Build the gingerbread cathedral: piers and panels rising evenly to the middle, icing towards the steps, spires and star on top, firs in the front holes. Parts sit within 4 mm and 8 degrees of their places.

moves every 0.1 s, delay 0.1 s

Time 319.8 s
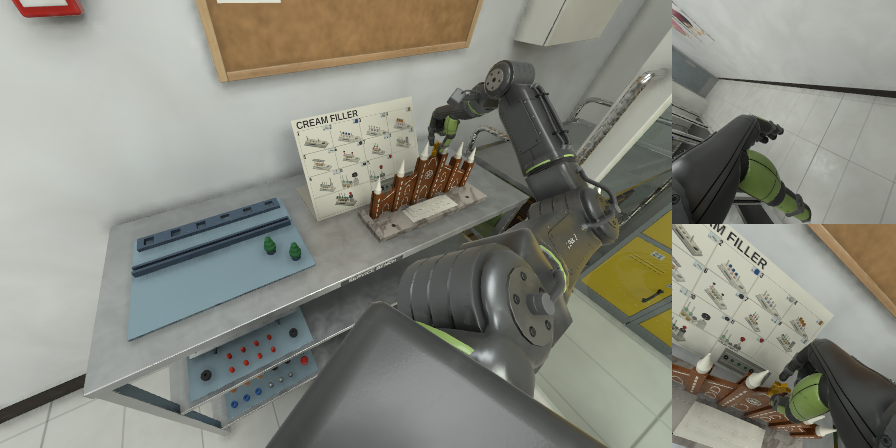C546 R568588409498600505461495592009t515529625i515565625m507542571r490541564l478540557e591573319 L377579170500600500599500490096t515512623i521394624m504394625r487393622l472396602e427587122 E448546

Rm500501502r500499502
hold
R499497500
R500489499m500501501l501499501
R500485499
R500484499
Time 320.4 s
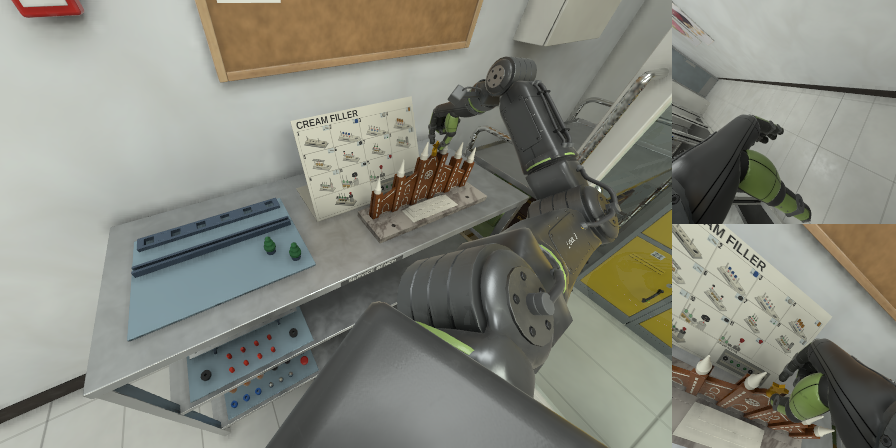C546 R568585409498600505461495592009t515529625i515564625m507543573r490540566l478539559e591572320 L377579170500600500599500490096t515512623i521394624m504394625r487393622l472396602e427587122 E448546

R500489499
Rm499500501
R499500500
hold
hold
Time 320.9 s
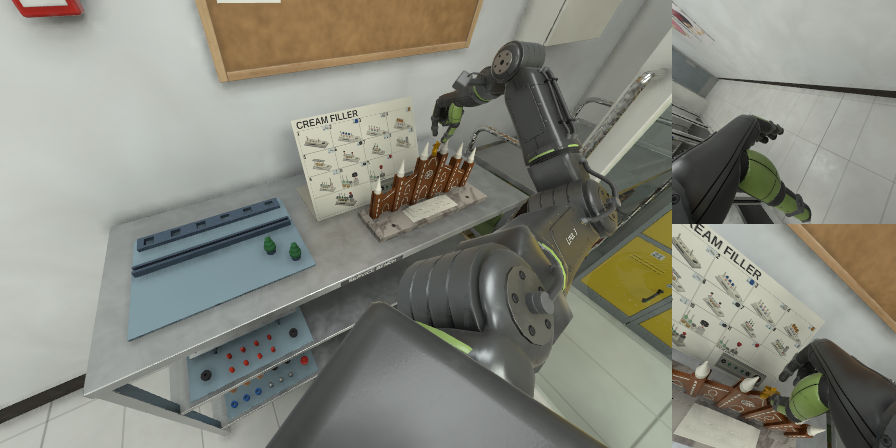C546 R568581408498600505461495592009t515529625i515564625m506543574r490540566l479539560e590570321 L377579170500600500599500490096t515512623i521394624m504394625r487393622l472396602e427587122 E448546

R494496497t500491500i500509500
R487492494
R474497488500498500500
R463506483499496500500e501507496
R456513480499494500500e501510495
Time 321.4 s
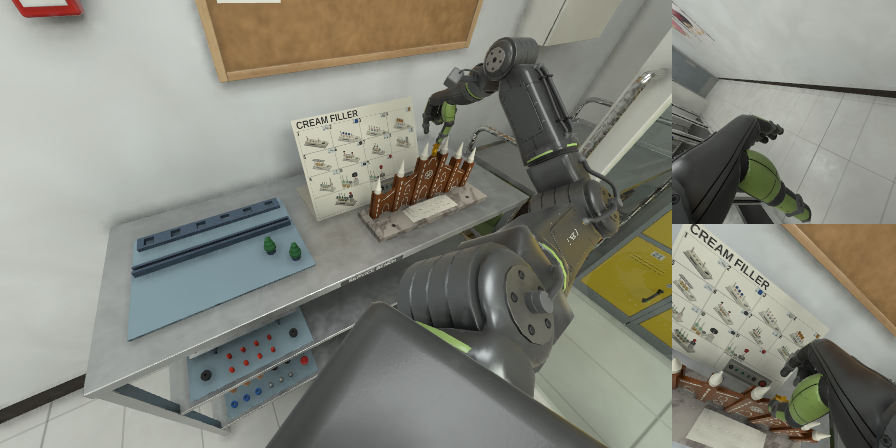C546 R557580404498600504458495591022t515521625i515573625m506543575r490540566l479539560e591571320 L377579170500600500599500490096t515512623i521394624m504394625r487393622l472396602e427587122 E448546

R453516479499492500500
R453518479499490500500
R453518478499488500500
R453517479499488500500e498500503
R452517479499488500500e496500506
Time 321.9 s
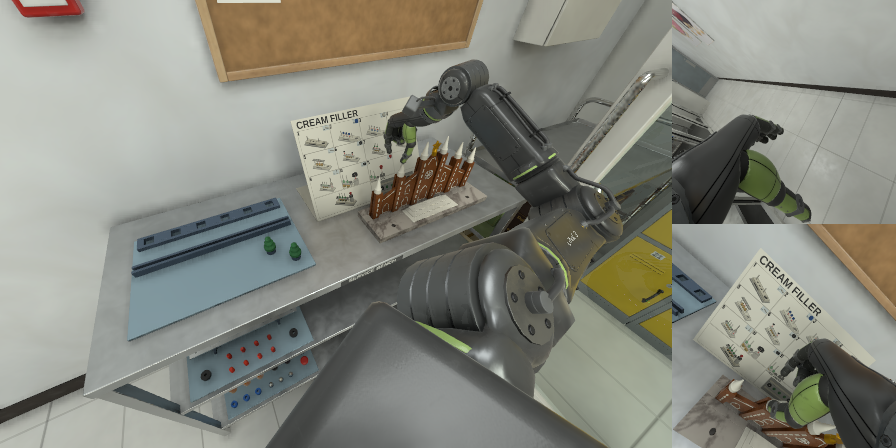C546 R532588392499600503442497581022t515521625i515573625m506543575r490540566l479539560e591572319 L377579170500600500599500490096t515512623i521394624m504394625r487393622l472396602e427587122 E448546

R452517479499488500500e496497507
R453517479499488500500e495494509
R453517479500488500500e494491511
R453517479500488500500e490489515
R453517479499488500500e487487518
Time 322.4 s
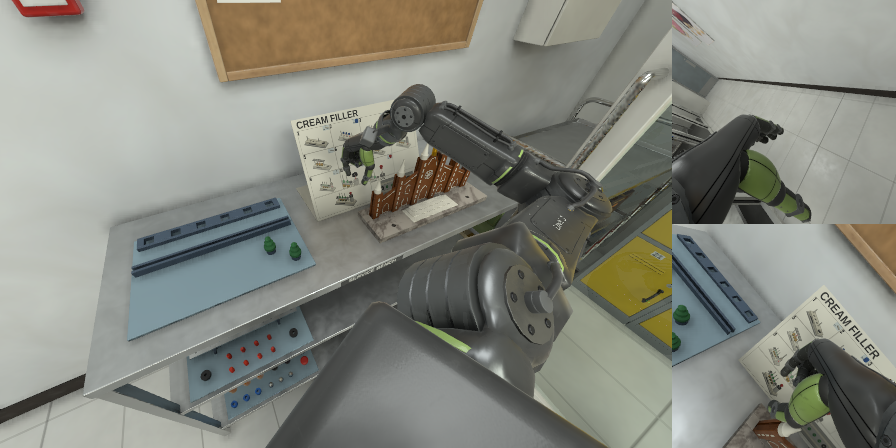C546 R506597380499600502425498566022t515521625i515573625m506543575r490540566l479539560e587568325 L377579170500600500599500490096t515512623i521394624m504394625r487393622l472396602e427587122 E448546

R453517479499488500500
R453517479499488500500
R453517479500488500500
R453517479500488500500
R453517479500489500500
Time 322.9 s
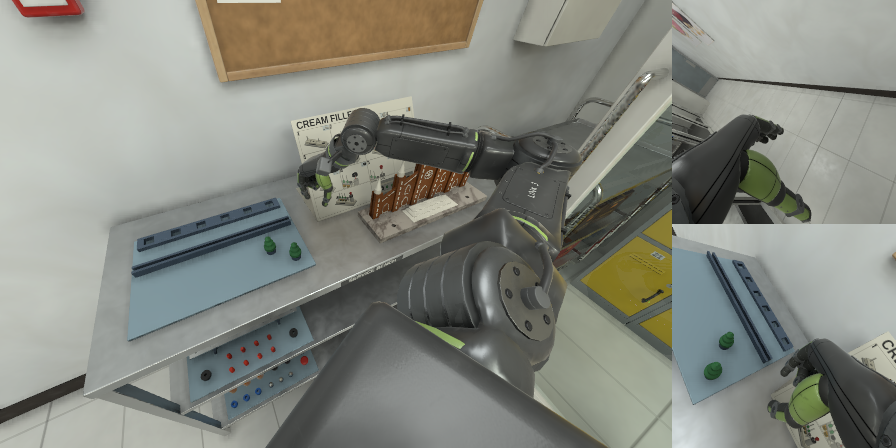C546 R480606368500600501412499547022t515521625i515573625m506543575r490540566l479539560e575557338 L377579170500600500599500490096t515512623i521394624m504394625r487393622l472396602e427587122 E448546

R454517480500490500500
R454517480500491500500
R458518482500493500500
R463521483500496500500
R476520489500498501500
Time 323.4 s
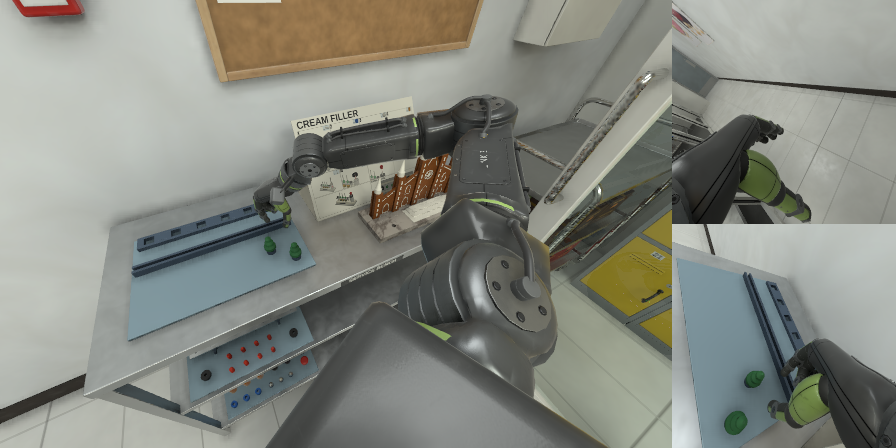C546 R456616357501600500406501533022t515521625i515573625m506543575r490540566l479539560e553549349 L377579170500600500599500490096t515512623i521394624m504394625r487393622l472396602e427587122 E448546

R488516495500499501500
R496510498
R500504500
hold
hold
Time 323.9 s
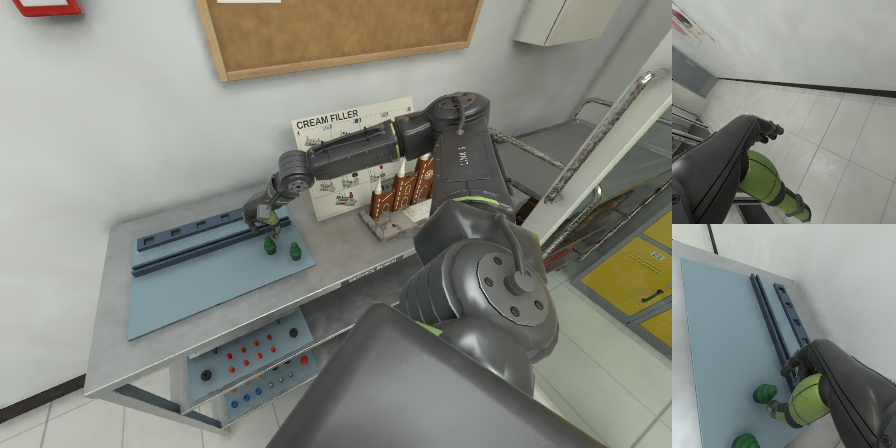C546 R453620356500600500405500532022t515521625i515573625m506543575r490540566l479539560e549549350 L377579170500600500599500490096t515512623i521394624m504394625r487393622l472396602e427587122 E448546

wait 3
R501501501
hold
R501501500
hold
hold
R500507500
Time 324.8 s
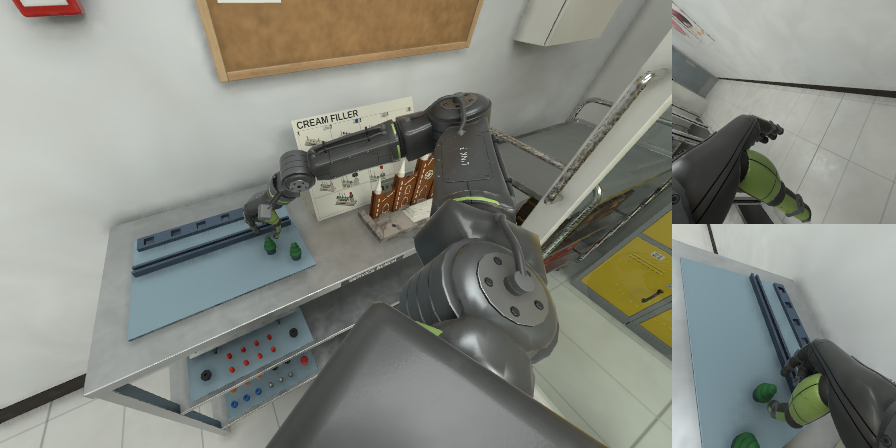C546 R453620356500600500405500532022t515521625i515573625m506543575r490540566l479539560e549549350 L377579170500600500599500490096t515512623i521394624m504394625r487393622l472396602e427587122 E448546

R499514501
R499519501
R499519500500501500500
R500516499
R500512500
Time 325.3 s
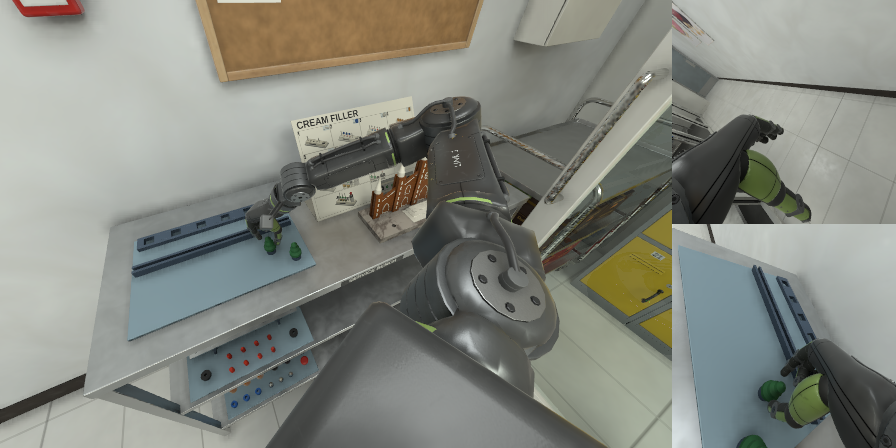C546 R453628356500600500406500533022t515521625i515573625m506543575r490540566l479539560e546552351 L377579170500600500599500490096t515512623i521394624m504394625r487393622l472396602e427587122 E448546

R501507500
hold
hold
hold
Rt500507500i499495500
hold
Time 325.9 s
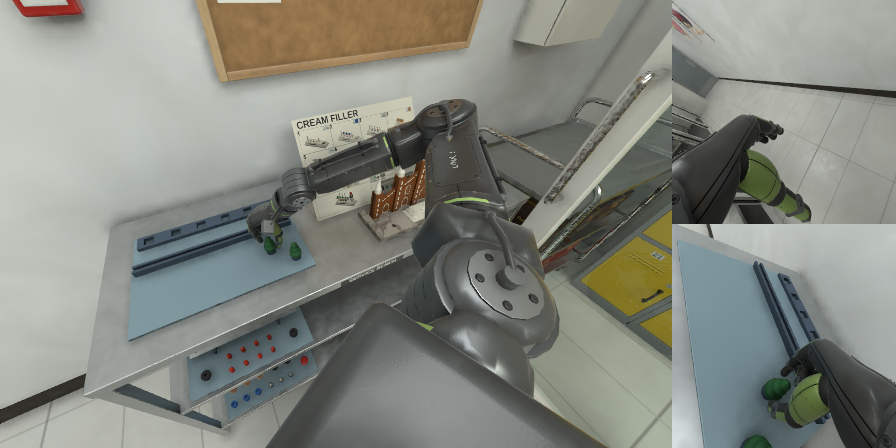C546 R453630356500600500406500533021t515522625i515572625m506543574r490540566l479539560e546552351 L377579170500600500599500490096t515512623i521394624m504394625r487393622l472396602e427587122 E448546

Rt500507500i500495500
Rt500506500i500494500
Rt500505500i500494500
R500501500t500505500i500494500
Rt501504499i501496499
Rt501508497i501492497m500500497r500500498l500501498
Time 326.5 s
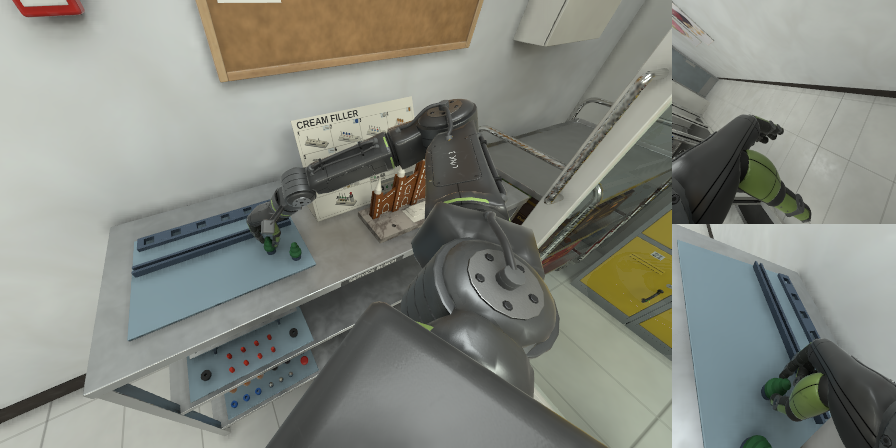C546 R453630356500600500406500533009t515530625i515566626m506543574r490540566l479539560e546552351 L377579170500600500599500490096t515512623i521394624m504394625r487393622l472396602e427587122 E448546

Rt501509497i501491497r500500497l501500497
Rt501510497i501490497m501500497l501500497
Ri501491498m500500497r500500497l501501497
Rm500500497r500500497l501501497
Rm500500497
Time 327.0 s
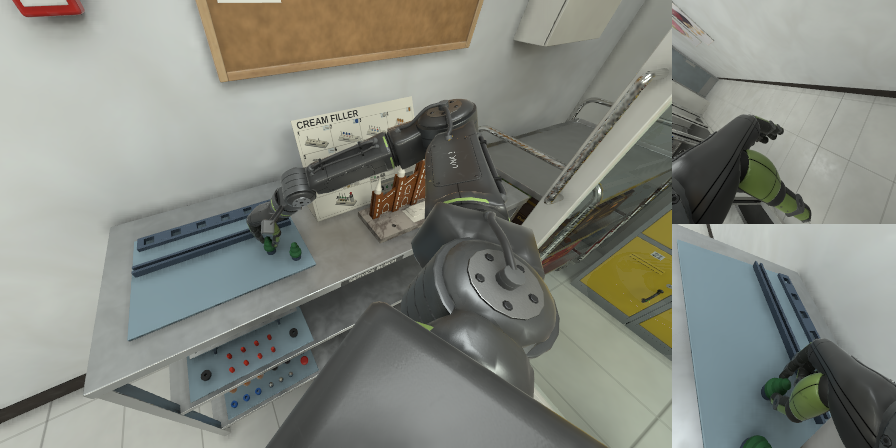C546 R453630356500600500406500533009t515531624i515565625m506543570r490540561l479540555e546552351 L377579170500600500599500490096t515512623i521394624m504394625r487393622l472396602e427587122 E448546

R500496500m500500497r500501497l500500498
R500488500
R501477500m500500497r500501497l500500498
R501469500
R504462501500502500500m500500497r500501498l500501498
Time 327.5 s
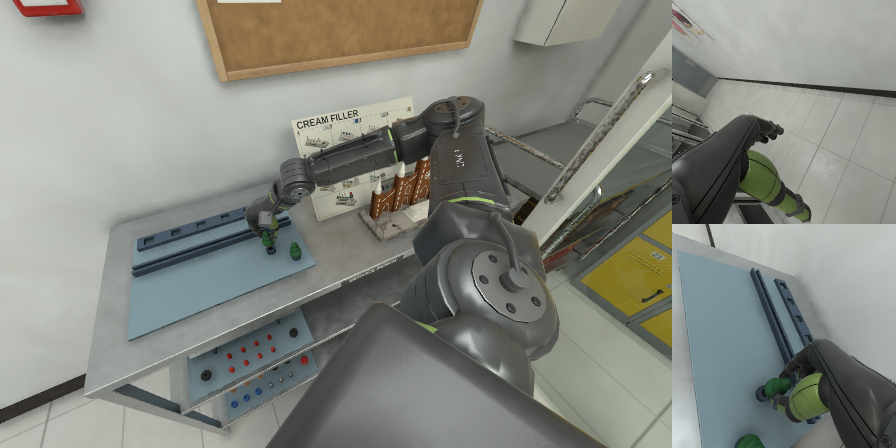C546 R453621356500600500406500533009t515531624i515565625m506543565r490541558l479540552e549550350 L377579170500600500599500490096t515512623i521394624m504394625r487393622l472396602e427587122 E448546

R509455502500504500500
R516455503500505500500
R523461505500506500500t500509498m500502499r500501499l500501500
R531470507500508499500
R538479508499510499500
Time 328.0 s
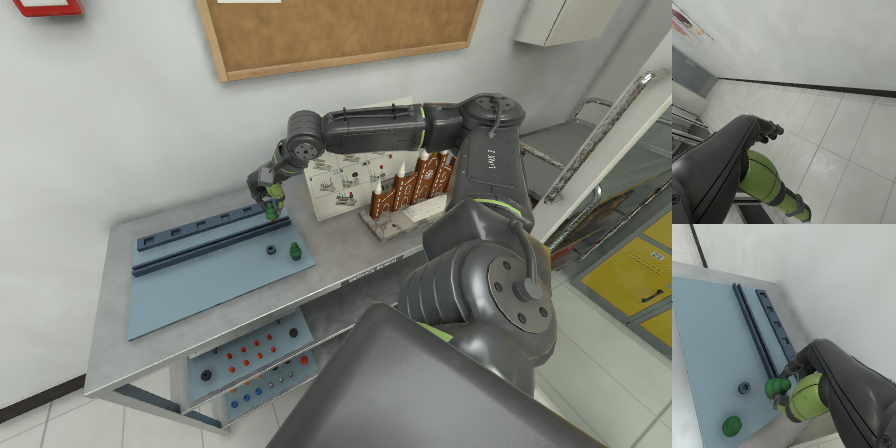C546 R463598359500600501410499543009t515531624i515565625m506545563r490542556l478542551e562550346 L377579170500600500599500490096t515512623i521394624m504394625r487393622l472396602e427587122 E448546

R544488510499512500500
R549496511500514500500
R551502511500515500500
R551506512500515499500
R551507512500515499500e528525470
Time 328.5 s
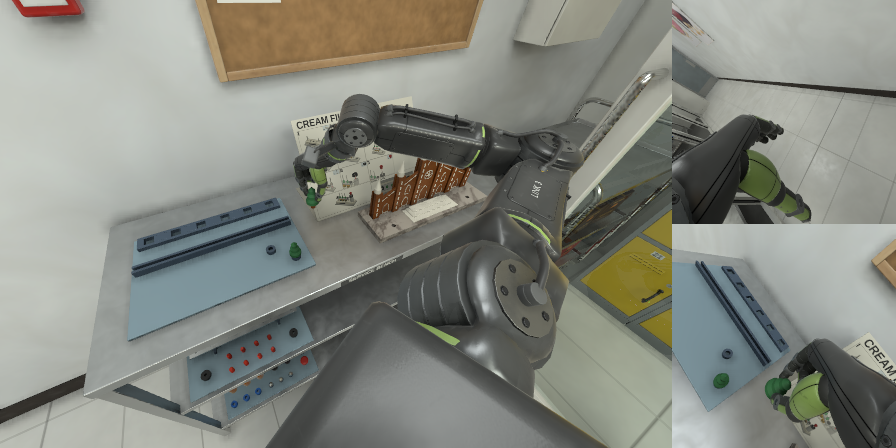C546 R490596365500600500424499566009t514531624i515565625m506545562r490543556l478542551e582561332 L377579170500600500599500490096t515512623i521394624m504394625r487393622l472396602e427587122 E448546

R551507512500515499500
R552507512500515500500
R552507513500515500500
R552507513500515500500e516519468
R552507512500515499500
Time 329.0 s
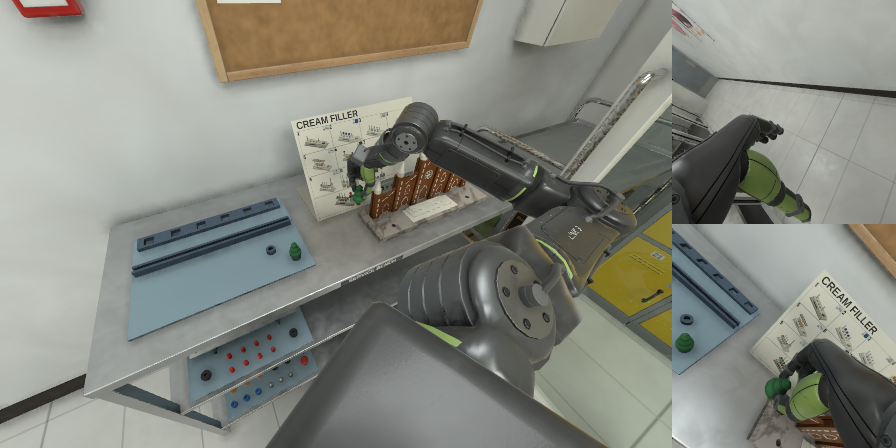C546 R518599372499600500446499584009t514531624i515565625m506545562r490543556l478542551e594573314 L377579170500600500599500490096t515512623i521394624m504394625r487393622l472396602e427587122 E448546

R552507512500516499500
R551507513500515499500e510508474
R552507513500515500500e507510476
R551507513500515500500e505507480
R551507514500516499500e504505484
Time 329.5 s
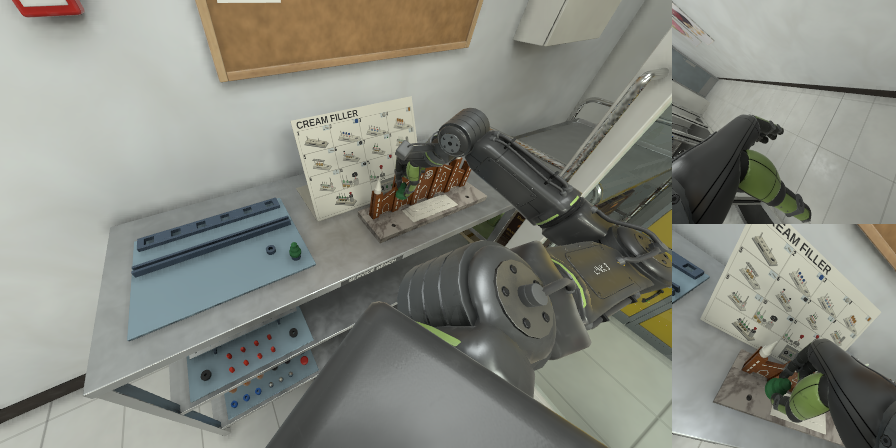C546 R547602379499600500473500596009t514531624i515565625m506545562r490543556l478542551e599578299 L377579170500600500599500490096t515512623i521394624m504394625r487393622l472396602e427587122 E448546

R551507516500516499500e503503488
R550507518500515500500e502502492
R549507520500515500500e501500497
R548506522500515499500e499499504
R546506525500515499500e498498509
